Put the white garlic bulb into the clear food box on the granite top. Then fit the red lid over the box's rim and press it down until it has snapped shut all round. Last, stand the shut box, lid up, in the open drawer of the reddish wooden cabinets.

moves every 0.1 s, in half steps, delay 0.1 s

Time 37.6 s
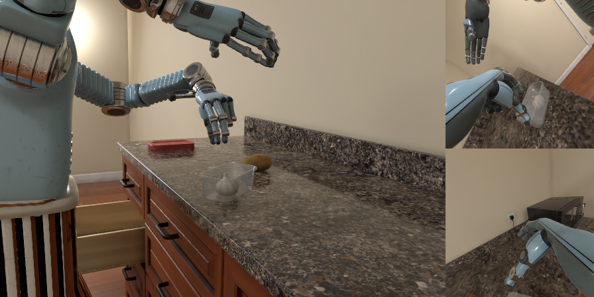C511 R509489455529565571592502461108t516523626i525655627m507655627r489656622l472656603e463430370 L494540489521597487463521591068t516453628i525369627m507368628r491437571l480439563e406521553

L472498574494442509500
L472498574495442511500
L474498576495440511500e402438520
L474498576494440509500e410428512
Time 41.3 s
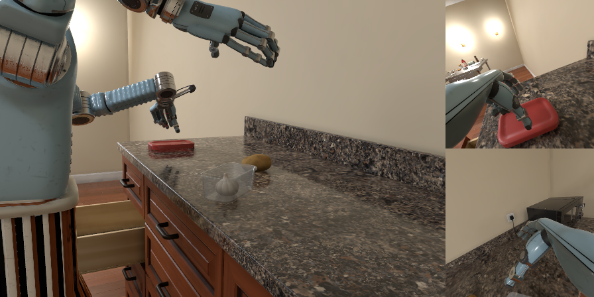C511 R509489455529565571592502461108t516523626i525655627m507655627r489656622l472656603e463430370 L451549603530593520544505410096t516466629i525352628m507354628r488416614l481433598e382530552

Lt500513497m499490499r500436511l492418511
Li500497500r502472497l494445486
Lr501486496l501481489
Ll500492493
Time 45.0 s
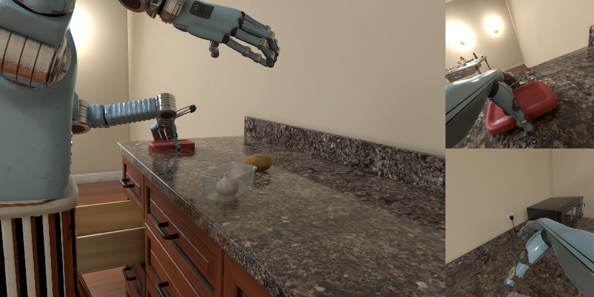C511 R509489455529565571592502461108t516523626i525655627m507655627r489656622l472656603e463430370 L451566603529593520544505410102t516471628i524352627m507353627r488355622l473348606e381536548

hold
Li500503501
hold
hold
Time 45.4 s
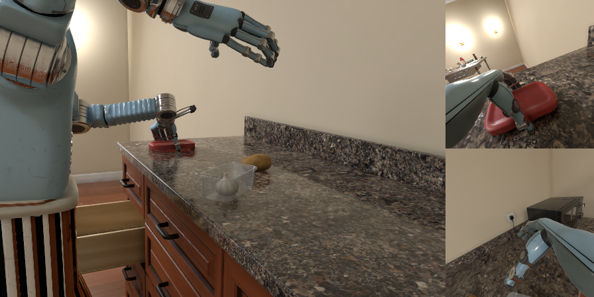C511 R509489455529565571592502461108t516523626i525655627m507655627r489656622l472656603e463430370 L451566603530593520544505410096t516467628i524355628m507355627r489356623l473348606e381536548

hold
Lr500499500
L500500500499500498500
hold
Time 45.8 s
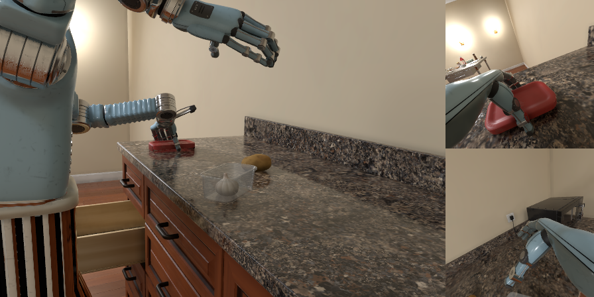C511 R509489455529565571592502461108t516523626i525655627m507655627r489656622l472656603e463430370 L451566603530593520544505410102t516471628i524352627m507353627r489354623l473348606e380536548

hold
L501484494
L504462488
L507432481502500499500
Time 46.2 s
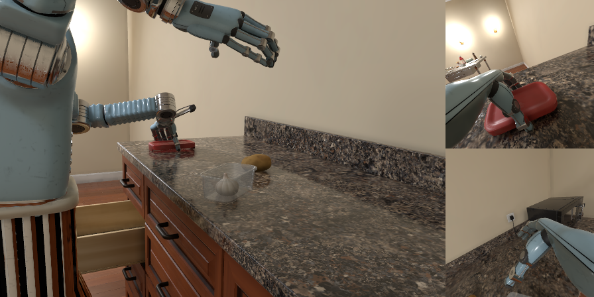C511 R509489455529565571592502461108t516523626i525655627m507655627r489656622l472656603e463430370 L451564603530593520544505410096t516467628i524355628m507355627r489354623l473348606e381535549

L512412471500502500500
L523412456500512500500e518470517
L533426442500526500500e510472515
L544454432502540499500e497486507
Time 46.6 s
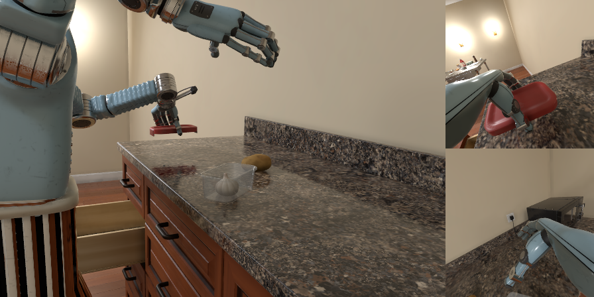C511 R509489455529565571592502461108t516523626i525655627m507655627r489656622l472656603e463430370 L456546595532593518538505408096t516467628i524355628m507355627r489354623l473348606e384530552

L549480429502548499500e488498501
L550492428499550498500e484502498
L550496428499552498500e482502498
L551496425501552497500e482502498
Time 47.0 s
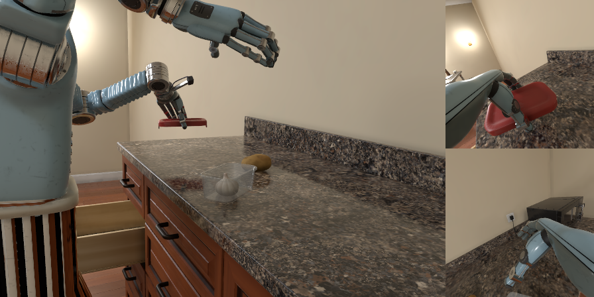C511 R509489455529565571592502461108t516523626i525655627m507655627r489656622l472656603e463430370 L466542579537593507504506400096t516467628i524355628m507355627r489354623l473348606e381529552

L547498423501552497500e484500498
L546498421499552498500e486500500
L545498419498552497500e486500500
L541498417498552497500e488498501
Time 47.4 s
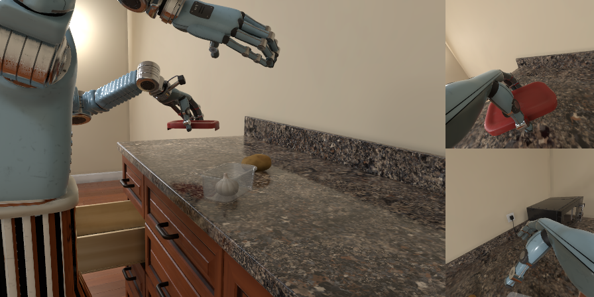C511 R509489455529565571592502461108t516523626i525655627m507655627r489656622l472656603e463430370 L477541561538592492465506406096t516467628i524355628m507355627r489354623l473348606e379529552

L540498416499552498500e496498501
L539496414499552496500e497498499
L538496412499552496500e501496502
L534500410498550497500e508496502
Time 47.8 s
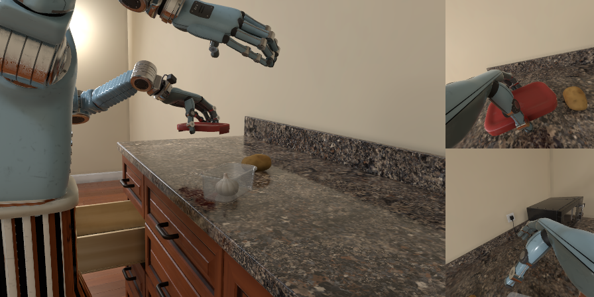C511 R509489455529565571592502461108t516523626i525655627m507655627r489656622l472656603e463430370 L486541542533592478432507427096t516467628i524355628m507355627r489354623l473348606e379529552

L533500408498550497500
L531498407498552497500
L530500405497552499500
L529500403497552499500
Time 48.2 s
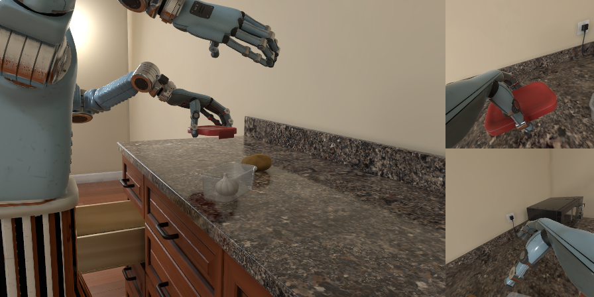C511 R509489455529565571592502461108t516523626i525655627m507655627r489656622l472656603e463430371 L492541521523591466410508458096t516467628i524355628m507355627r489354623l473348606e384528553

L527498400498552497500
L525498397498552497500
L522500396496550498500
L521500395496550498500
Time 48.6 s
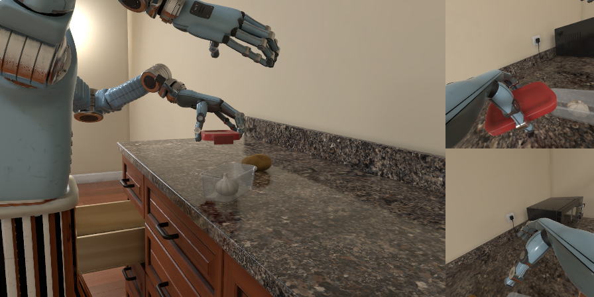C511 R509489455529565571592502461108t516523626i525655627m507655627r489656622l472656603e463430371 L498541499509591459400508496096t516467628i524355628m507355627r489354623l473348606e395527552

L520500393498550497500
L518500394498550497500
L516500398496548498500
L513500422497536499500
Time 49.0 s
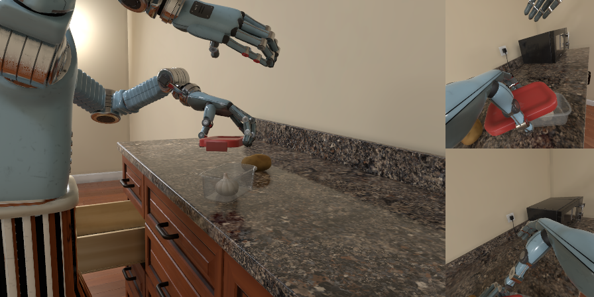C511 R509489455529565571592502461108t516523626i525655627m507655627r489656622l472656603e463430371 L501541476494590457406509533096t516467628i524355628m507355627r489354623l473348606e412528548

L507500450499522498500
L502500474499510498500
hold
hold
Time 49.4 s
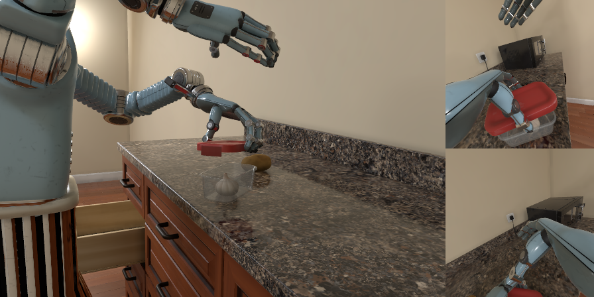C511 R509489455529565571592502461108t516523626i525655627m507655627r489656622l472656603e463430370 L503541467488590458412510547096t516467628i524355628m507355627r489354623l473348606e417528546

hold
L503508501498502501500
L504518502498506501500
L502528503498506501500
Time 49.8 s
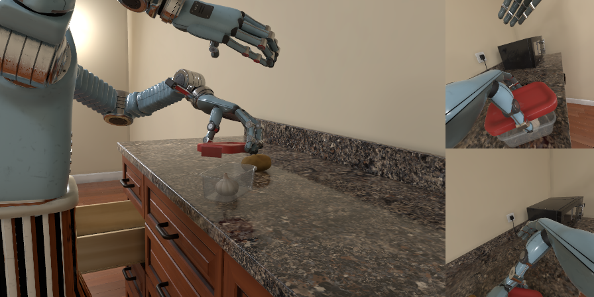C511 R509489455529565571592502461108t516523626i525655627m507655627r489656622l472656603e463430370 L503543467487589457413510548096t516467628i524355628m507355627r489354623l473348606e417529545

L501534502498504501500
L501530502
L500524500500502500500
L500514500
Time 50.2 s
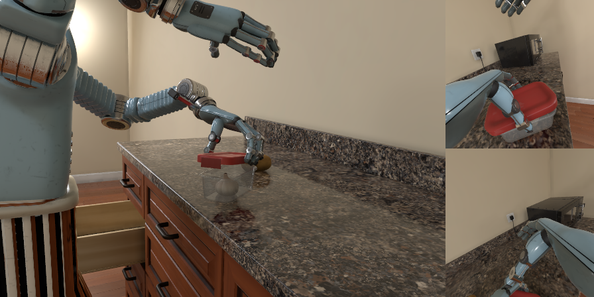C511 R509489455529565571592502461108t516523626i525655627m507655627r489656622l472656603e463430370 L503550467485589457414510550096t516467628i524355628m507355627r489354623l473348606e416532544

L500506500
L497502495499500498500
L493502490501500497500
L494504492503500493500
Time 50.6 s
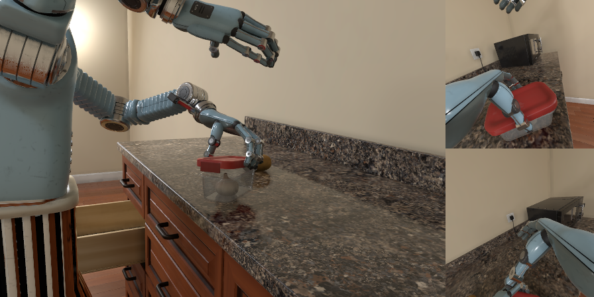C511 R509489455529565571592502461108t516523626i525655627m507655627r489656622l472656603e463430370 L503551466486589457414511550096t516467628i524355628m507355627r489354623l473348606e415533543

L497508495508500490500
L496510498508500490500
L499508498506500494500
L502504496503500498500
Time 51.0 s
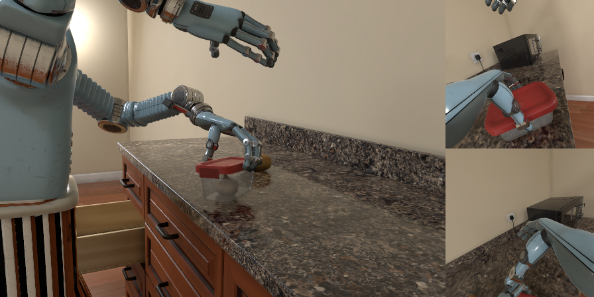C511 R509489455529565571592502461108t516523626i525655627m507655627r489656622l472656603e463430370 L502553466492592461415514551096t516467628i524355628m507355627r489354623l473348606e414534543

L508500494
L508502494503500505500
L505504497508500512500
L503506498509500513500
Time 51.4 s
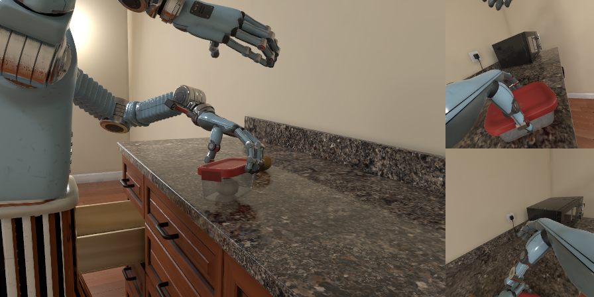C511 R509489455529565571592502461108t516523626i525655627m507655627r489656622l472656603e463430370 L504554465488593465415509551096t516467628i524355628m507355627r489354623l473348606e418533542

L502506499507500510500
L502504499
hold
Lt501499500i500501500
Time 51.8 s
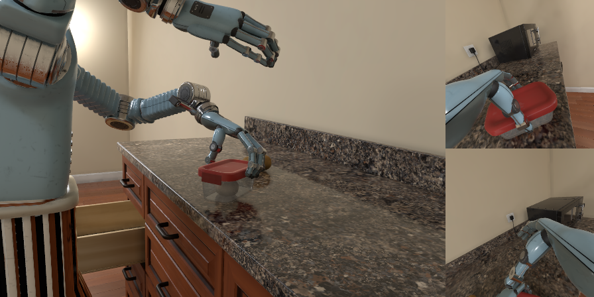C511 R509489455529565571592502461108t516523626i525655627m507655627r489656622l472656603e463430370 L504555465484593467414503552096t516467628i524355628m507355627r489354623l473348606e420531542

hold
hold
hold
L498504501499498503500t500494502i500505501m499503501
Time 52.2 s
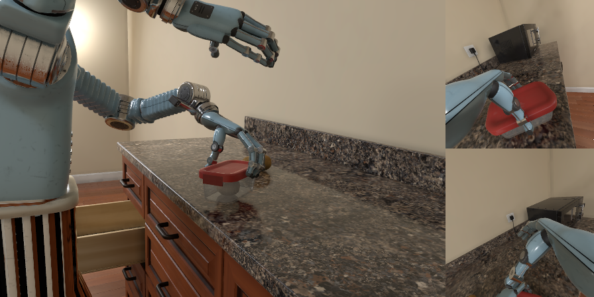C511 R509489455529565571592502461108t516523626i525655627m507655627r489656622l472656603e463430370 L504555465484593467414503552100t517470628i524353627m507354627r489354623l473348606e420531542

L498510501t500492502i500507502m499504501r500501500
L498516501t499490502i500508502m500505501
L498522501l499500500
L498528501i500508501r500501500l499501501
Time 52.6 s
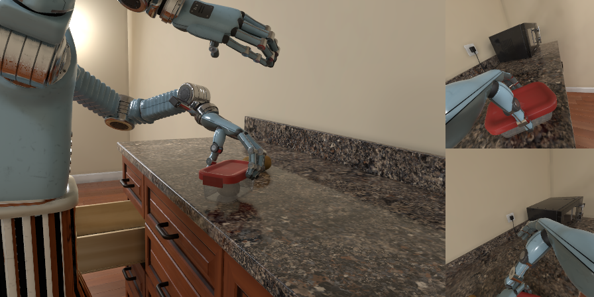C511 R509489454529564571592502461108t516523626i525655627m507655627r489656622l472656603e463430370 L504556465484593467414503551094t517465629i525354628m507355627r489354623l473348606e420532542

L498534501
L498542501
L498546501i499507501r500501500l499500500
L498550501
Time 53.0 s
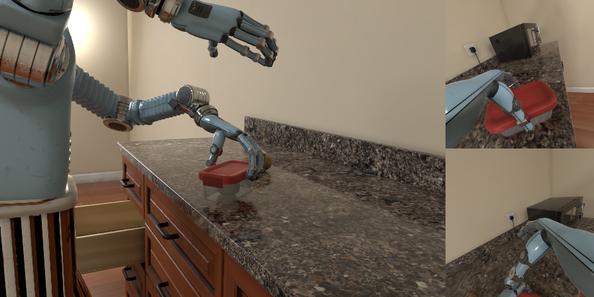C511 R508489455529564571592502461108t516523626i525655627m507655627r489656622l472656603e463430371 L504557465485593467414505551099t518470628i525353627m507354627r489355622l474345604e419533542

L499548498
L499546498r499502500l497502502
hold
hold
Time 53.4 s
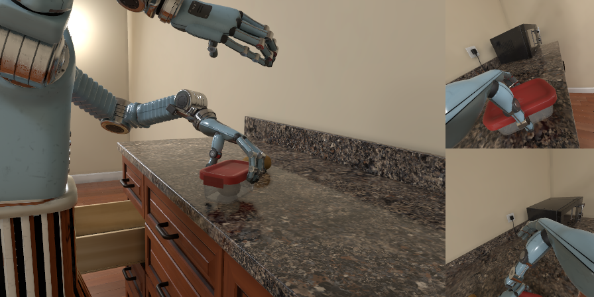C511 R509489455529565571592502461108t516523626i525655627m507655627r489656622l472656603e463430371 L504559465489594467414507551095t517466629i525353626m507356628r489356622l476343602e418534541

Lr499502501l496502502
L497536499
L497522499
L497502502t499490501i499509503
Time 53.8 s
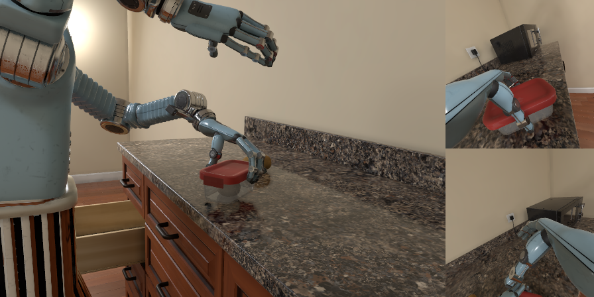C511 R509489454529564571592502461108t516523626i525655627m507655627r489656622l472656603e463430370 L504559465488594467414507551097t517467629i525353626m507356628r489356623l475343601e418534542

L496464508t499491501
L491426516498498508500
L481408532499494503500l500502502
L466420554499490503500
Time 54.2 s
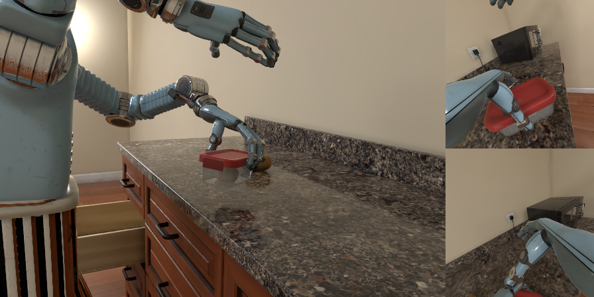C511 R509489455529564571592502461108t516523626i525655627m507655627r489656622l472656603e463430370 L502546469485593467413503549096t517466629i525352627m506355628r488356623l473345604e419527546

L456450575499484503500
L448480588499482503500r501501500l500499500
L444494593498482501500
L441500592500480500500
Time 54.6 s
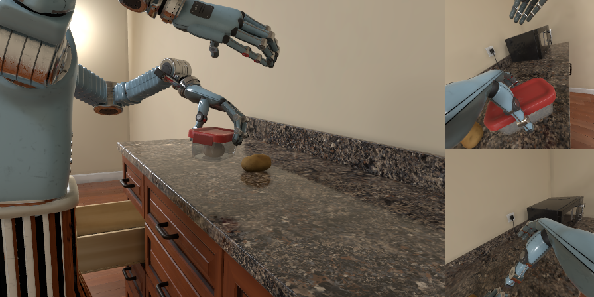C511 R509489455529565571592502461108t516523626i525655627m507655627r489656622l472656603e463430370 L491539487489593465407503537096t517465629i525352627m506354628r489355623l474344602e400520555

L440502591500480500500
L440502591500480500500
L439502589501480502500
L436502588501478502500
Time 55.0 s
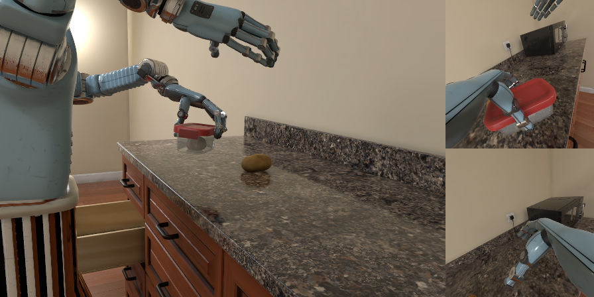C511 R509489455529565571592502461108t516523626i525655627m507655627r489656622l472656603e463430370 L478539507495593464402503521095t516465629i525352627m506355628r489355623l474344602e374512558

L433502586501478502500
L428502582501480502500m500504500r500502500l501500500
L427502578500480500500e398488463
L424502577500478500500e410532452
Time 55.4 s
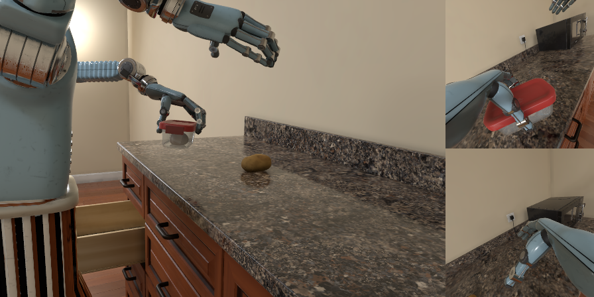C511 R509489455529565571592502461108t516523626i525655627m507655627r489656622l472656603e463430370 L463539525501593463400503505095t516465629i525352627m506355628r489355623l475343602e350503552

L420502578501478502500
L416502573501478502500
L414502570501478502500
L412502566502478503500
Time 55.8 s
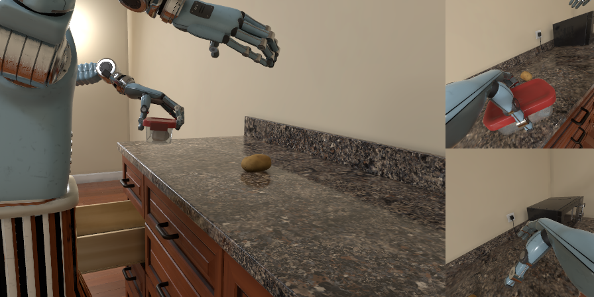C511 R509489455529565571592502461108t516523626i525655627m507655627r489656622l472656603e463430370 L445540541508593464401503488095t516465629i525352627m506355628r489355623l475343602e332512538

L410502563501478502500
L406502561501478502500
L404502557501478502500
L402504551499476503500e454504435
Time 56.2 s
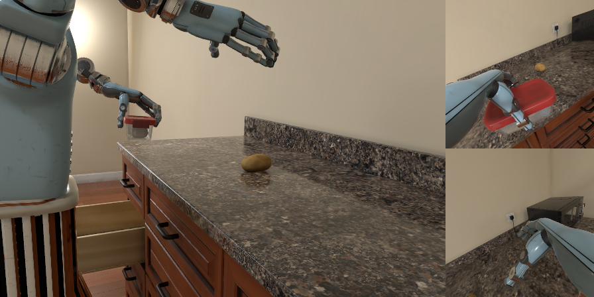C511 R509489455529565571592502461108t516523626i525655627m507655627r489656622l472656603e463430370 L425540554514593466404503471095t516465629i525352627m506355628r489355623l475343602e320517523

L400506548499476503500e459502436
L400508545501478502500e465504437
L402522544501478502500
L407538541501478502500
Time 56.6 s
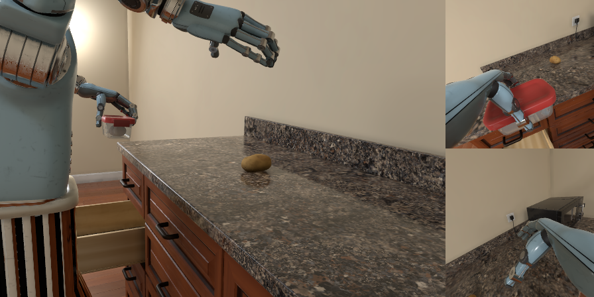C511 R509489455529565571592502461108t516523626i525655627m507655627r489656622l472656603e463430370 L404542564519593469411503455095t516465629i525352627m506355628r489355623l475343602e313519509

L418558536501480502500
L431576530501482502500
L450590522500484500500
L466600513501488502500
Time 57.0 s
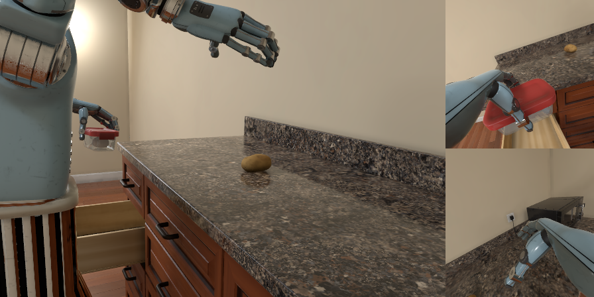C511 R509489455529565571592502461108t516523626i525655627m507655627r489656622l472656603e463430370 L389558571524593471418503443095t516465629i525352627m506355628r489355623l475343602e312527499

L480604506499492503500
L491604504501492502500
L496606501501494502500
L499606498501494502500
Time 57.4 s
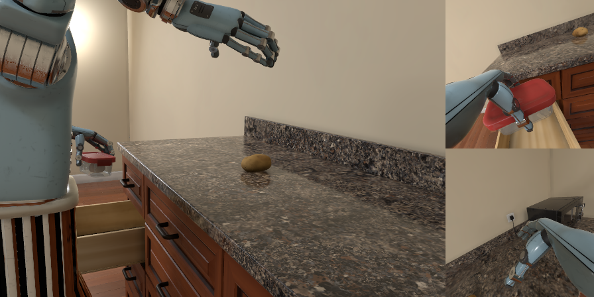C511 R509489455529565571592502461108t516523626i525655627m507655627r489656622l472656603e463430370 L386582572525593473421503438095t516465629i525352627m506355628r489355623l475343602e318538494

L499604498501494502500
L499604498500496500500
L500602500500496500500
L501600502501494502500
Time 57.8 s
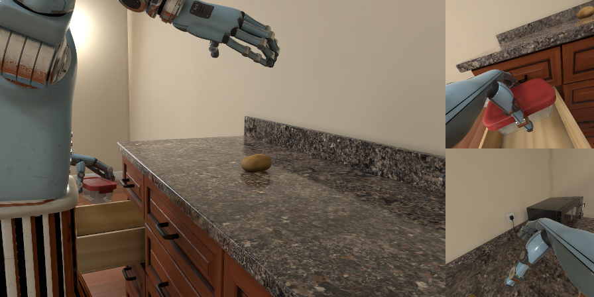C511 R509489455529565571592502461108t516523626i525655627m507655627r489656622l472656603e463430370 L386606572526593473424503435095t516465629i525352627m506355628r489355623l475343602e326548492

L508598504
L514594507501498502500
L519586511501498502500
L522582512
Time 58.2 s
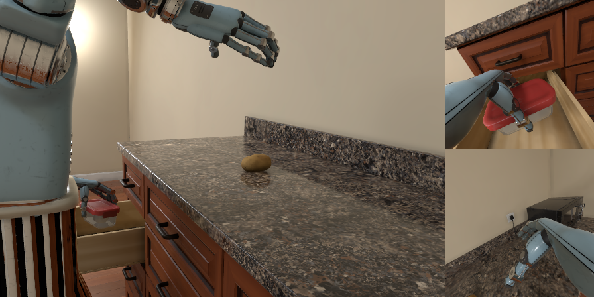C511 R509489455529565571592502461108t516523626i525655627m507655627r489656622l472656603e463430370 L389628573526593474425503434095t516465629i525352627m506355628r489355623l475343602e338557496

L525580512
L526574514
L521558510t500493501r499502501l501500500
L513540506
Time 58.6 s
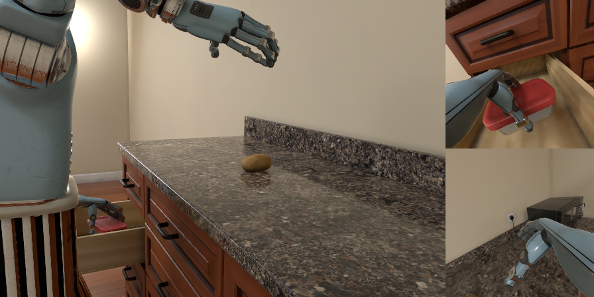C511 R509489455529565571592502461108t516523626i525655627m507655627r489656622l472656603e463430370 L395644576526593474425503434095t516465629i525352627m506355628r489355623l475343602e351562505

L505518504
Ll498502502
L498498501
hold
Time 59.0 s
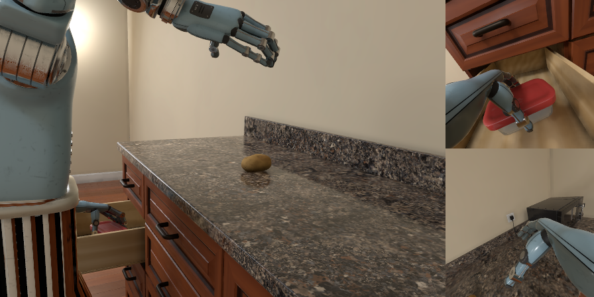C511 R509489455529565571592502461108t516523626i525655627m507655627r489656622l472656603e463430370 L395646576526593475425503434095t516465629i525352627m506355628r488355623l473344602e353562507

Ll500504504
hold
L500502500l500500501
L500506500
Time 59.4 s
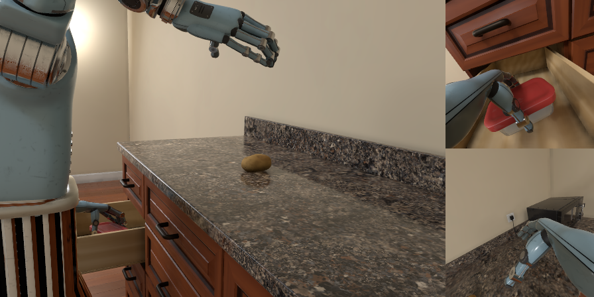C511 R509489455529565571592502461108t516523626i525655627m507655627r489656622l472656603e463430370 L395647576526593475425502434096t516467629i525352627m506355628r488356624l473345604e353562507

L500508500
L500510500r500501500l501503502
L500510500
L500508500
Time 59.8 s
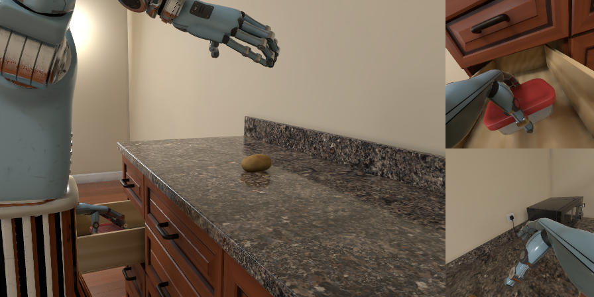C511 R509489455529565571592502461108t516523626i525655627m507655627r489656622l472656603e463430370 L395649576526593475425503434096t516466629i525352627m506355628r488355623l473346604e356562509

L500506500
L499510498
L497512499
L500498500
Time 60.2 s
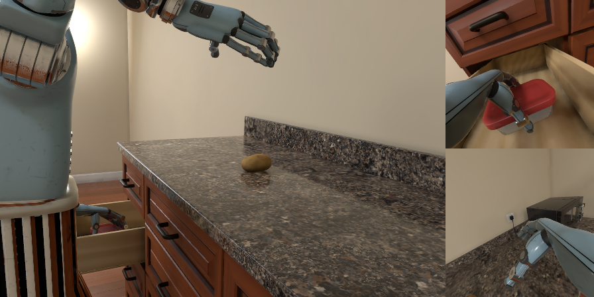C511 R509489454529564571592502461108t516523626i525655627m507655627r489656622l472656603e463430370 L395650576526593476425504434097t517467629i525352627m506355628r488355623l474345603e357562510

hold
hold
hold
hold
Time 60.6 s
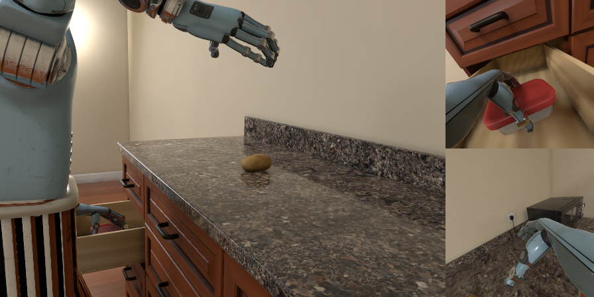C511 R509489455529565571592502461108t516523626i525655627m507655627r489656622l472656603e463430370 L396649576526593475425503434096t517466629i525352627m506355628r488355623l474345603e356563509

hold
hold
L499502498t500493501i499506501m500503500l500501501
Lt500498500i500502500m500501500r500501500
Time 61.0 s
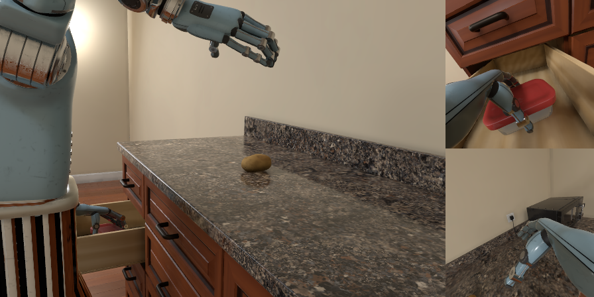C511 R509489455529565571592502461108t516523626i525655627m507655627r489656622l472656603e463430370 L396650576526593475425503434096t517467629i524352627m506355628r488355623l474345603e356563509

L497500499t500501499i500499500m500499500r500499500l500499500
Lt500505498i500497500m500497500r500496500l500498498
Lt500507498i500495500m500494500l500498499
Lt500509498i500495500m500492499r500495500l499499499
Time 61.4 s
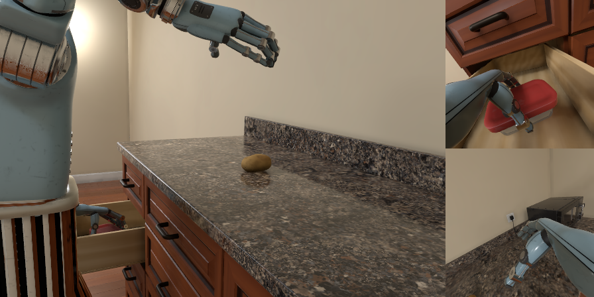C511 R509489455529565571592502461108t516523626i525655627m507655627r489656622l472656603e463430370 L395650576526593475425503434103t517470627i524349627m506352628r488352623l473343601e356562509

Lt500506499i500497501r500495499l498498499
Lr500495499
Lr500496499
Ll500503503
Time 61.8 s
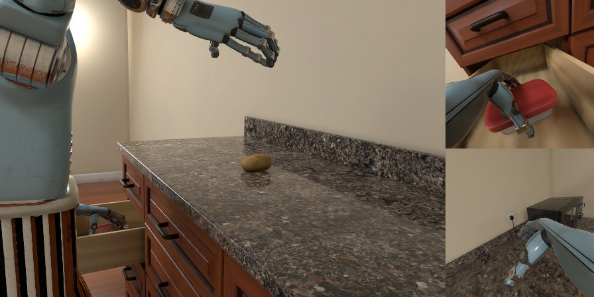C511 R509489455529565571592502461108t516523626i525655627m507655627r489656622l472656603e463430370 L395650576526593475425503434108t516476626i525346627m506346627r488346622l472341600e356562509

hold
Lr500499500l500502502
L500498500l501502502
L499488498l501502502
